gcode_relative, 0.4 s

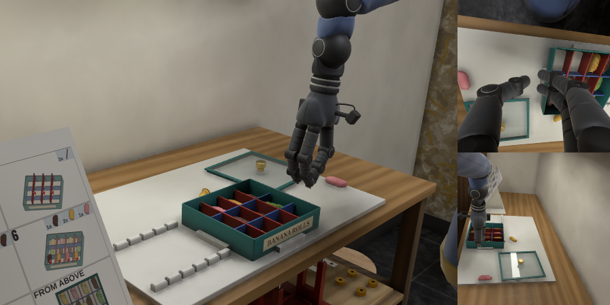R 586 -208 95, 0 12 -99, -3 99 12, 13, tips 0 -18 177, 15 17 178, -15 17 178. Base. Camera -29 718 533, 63 -69 -34, -72 -69 5

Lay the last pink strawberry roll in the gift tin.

G91 G1 X19.9 Y-98.6 Z-0.7 A0.9 B0.2 C0.6 S12.3
